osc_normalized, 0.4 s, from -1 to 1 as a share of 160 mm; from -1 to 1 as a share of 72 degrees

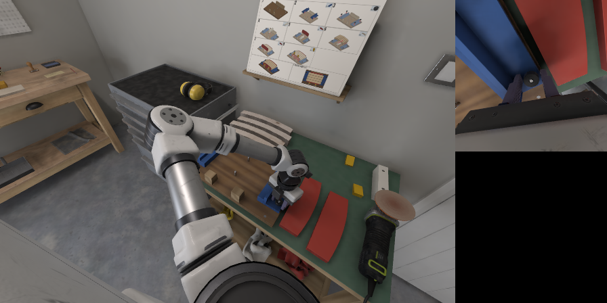R 641 -23 44, 0 0 -100, -53 -85 0, 38. Base. Head 22 45. Camera 245 31 662, 66 27 -71, 37 -93 0

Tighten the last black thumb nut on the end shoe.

[0.001, 0.002, 0.001, 0.001, -0.001, 0.615, 0.31, 0.000, 0.000, 0.000, 0.000, 0.000]
